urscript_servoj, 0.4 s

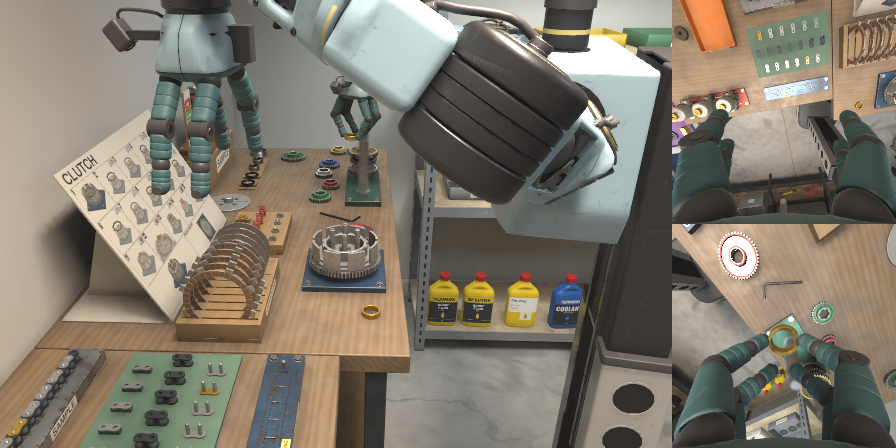R joints 97 83 -90 103 93 -95 42, 429 -424 193, 1 2 -100, 93 -38 0, 28, tips 19 -22 131, 19 22 131, -19 14 129, -19 -14 129. L joints 145 69 -114 96 -68 115 -62, 404 379 387, 0 0 -100, 0 -100 0, 112, tips 19 66 131, 19 -66 131, -19 -66 131, -19 66 131. Torso joints 766. Base. Camera 162 866 561, 22 -88 -42, -97 -24 0
servoj([1.6848, 1.4452, -1.5732, 1.7925, 1.6221, -1.6631, 0.7370]) # right
rq_move(191) # right
set_thumb([0.019, -0.022, 0.131]) # right
set_index([0.019, 0.022, 0.131]) # right
set_middle([-0.019, 0.014, 0.129]) # right
set_ring([-0.019, -0.014, 0.129]) # right
servoj([2.5272, 1.2027, -1.9906, 1.6733, -1.1855, 2.0138, -1.0838]) # left
rq_move(0) # left
set_thumb([0.019, 0.066, 0.131]) # left
set_index([0.019, -0.066, 0.131]) # left
set_middle([-0.019, -0.066, 0.131]) # left
set_ring([-0.019, 0.066, 0.131]) # left
set_torso([0.766])
set_base([0.000, 0.000, 0.0000])

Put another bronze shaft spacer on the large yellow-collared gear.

servoj([1.6968, 1.4404, -1.5653, 1.3809, 1.5699, -1.6949, 0.3293]) # right
rq_move(225) # right
set_thumb([0.019, -0.018, 0.130]) # right
set_index([0.019, 0.016, 0.129]) # right
set_middle([-0.019, 0.017, 0.130]) # right
set_ring([-0.019, -0.016, 0.129]) # right
servoj([2.5288, 1.2014, -1.9929, 1.6727, -1.1853, 2.0134, -1.0842]) # left
